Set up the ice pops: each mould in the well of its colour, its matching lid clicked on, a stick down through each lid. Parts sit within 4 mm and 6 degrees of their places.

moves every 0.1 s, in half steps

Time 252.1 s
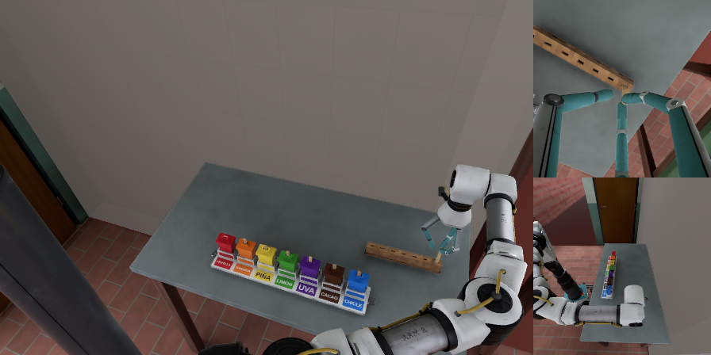C544 R613750423500600501593500463011t500478700i506503699m494503699e586674336

Ri494497498m506497498
Ri492497498m508497498
Ri491498498m509497498
Ri489499497m510499497
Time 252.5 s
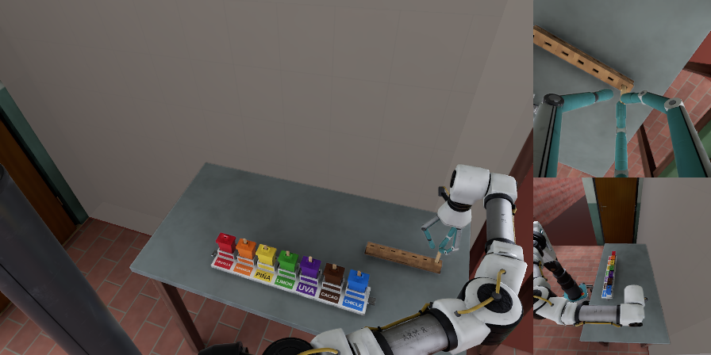C544 R613750423500600501593500463009t500478700i505501699m495501699e586674336

Ri488500496m512500496
Ri488501496m512501496
hold
hold
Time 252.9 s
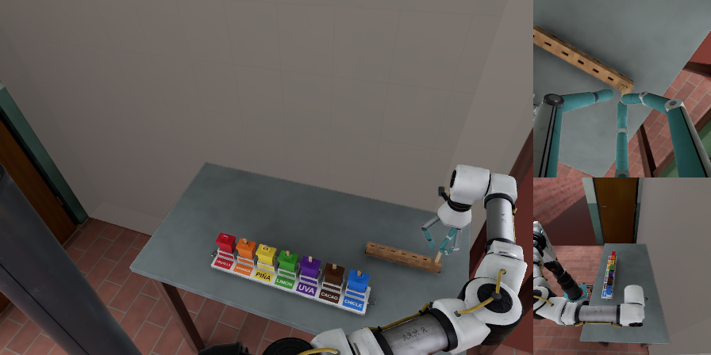C544 R613750423500600501593500463010t500478700i505503699m495503699e586674336

hold
R497496496
hold
hold
R497476496
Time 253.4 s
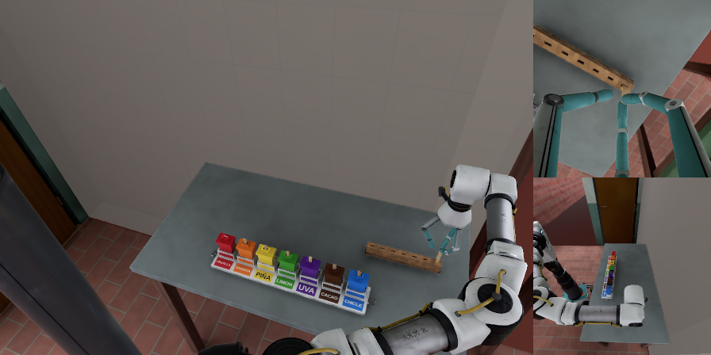C544 R613750423500600501593500463010t500478700i505503699m495503699e586674336

R495452497
R485422499
R468402501
R435404504
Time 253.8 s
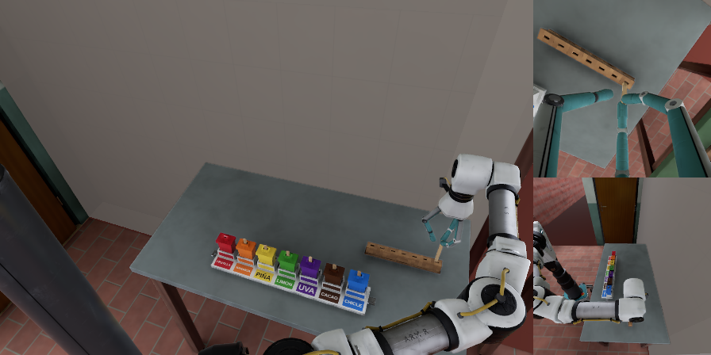C544 R610738424500600501593500463010t500478700i505503699m495503699e586672336

R400416511499500502500
R374436514
R360448518
R356458518
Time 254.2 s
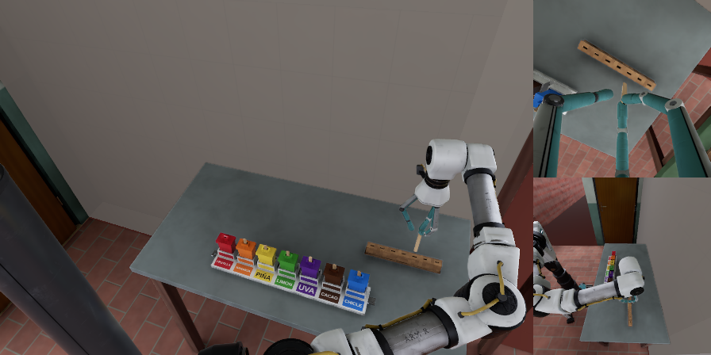C544 R591728426500600501593500463010t500478700i505503699m495503699e586671337

R354464517
R352470516
R351472518501500503500
R351474518
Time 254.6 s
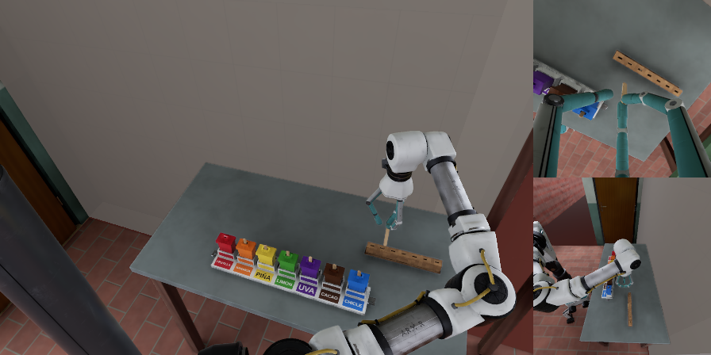C544 R567723430500600501593501463010t500478700i505503699m495503699e584670342

R351476518
R352478516
R351480518499500502500
R351482518e467478564
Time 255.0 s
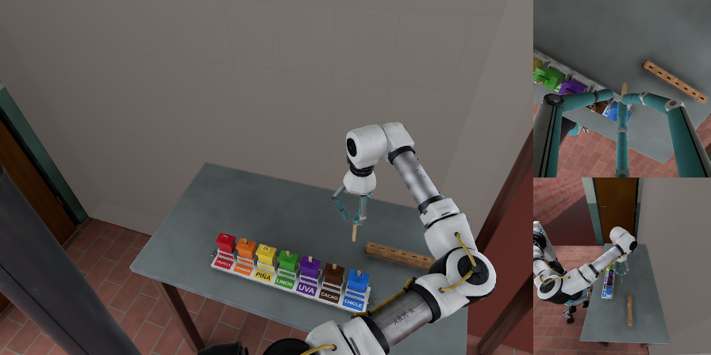C544 R543720433499600501593501463010t500478700i505503699m495503699e580671352

R349484517500500504500e462474566
R351484518e455476569
R352486516e448490574
R351488518e442492578
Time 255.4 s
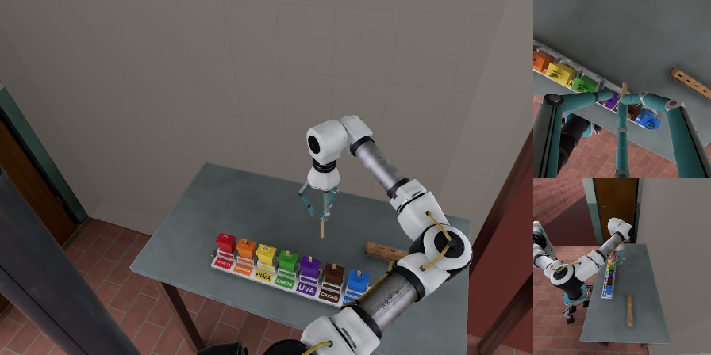C544 R519718436498600501593502463010t500478700i505503699m495503699e572667364

R349490517
R350490517
R351490518501500503500
R351492518
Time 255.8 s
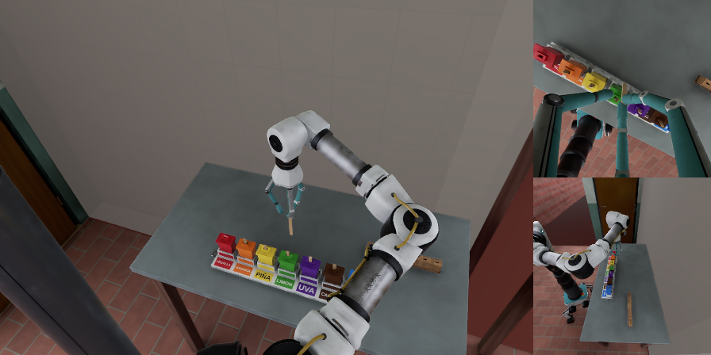C544 R495717440497600501593503463010t500478700i505503699m495503699e560665377

R351494518
R350496517
R350496517
R351500518501500503500e396492561
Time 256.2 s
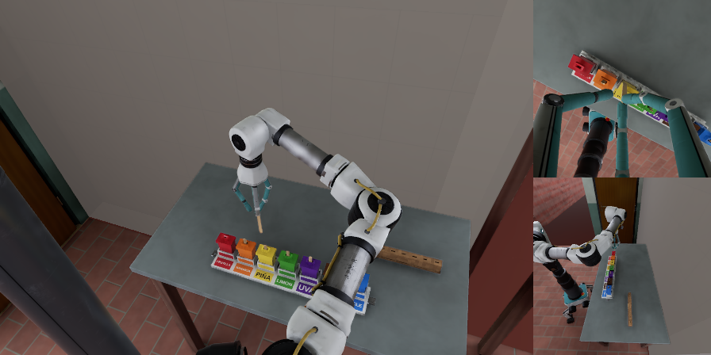C544 R471716443497600501593503463010t500478700i505503699m495503699e545664390

R354502517e396492554
R362506514
R376510513
R402516510
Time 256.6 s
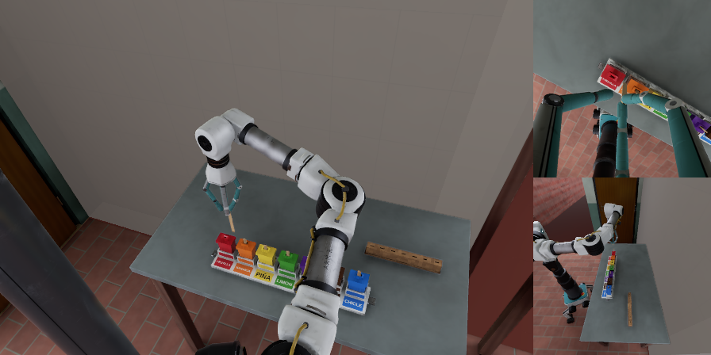C544 R449718446496600501593504463010t500478700i505503699m495503699e527663398

R429520506
R461514502
hold
R495500497
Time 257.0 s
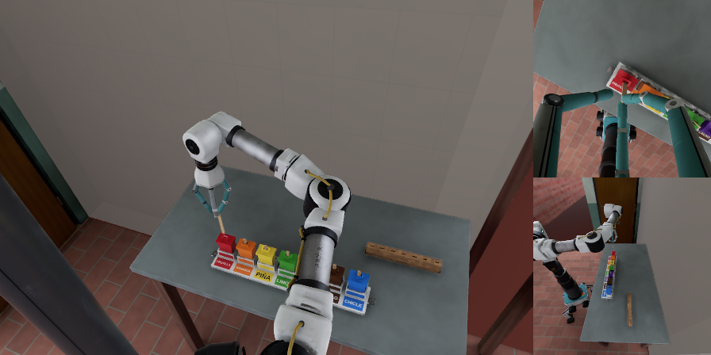C544 R442720447496600501593504463010t500478700i505503699m495503699e520664400

hold
hold
R498508499498500499500
R497520501495500497500
R499530502
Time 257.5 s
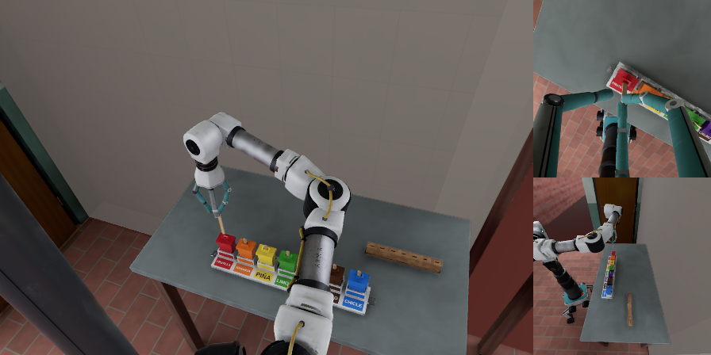C544 R442722447496600500593504463010t500478700i505503699m495503699e520665401

R497532501
R498534499
R497538496
R499550497
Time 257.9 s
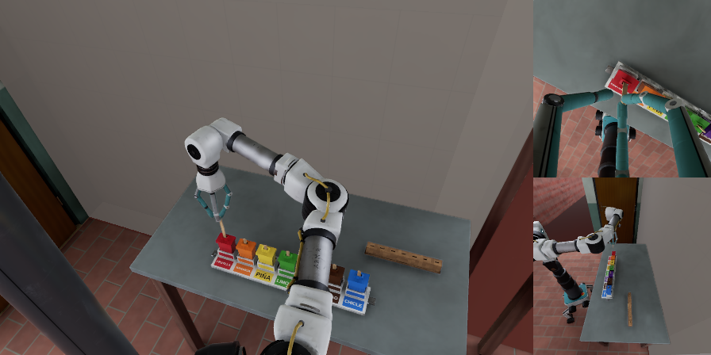C544 R442727447497600499593503463010t500478700i505503699m495503699e519667401

R499562497
R499570497
R499570497
R499562497
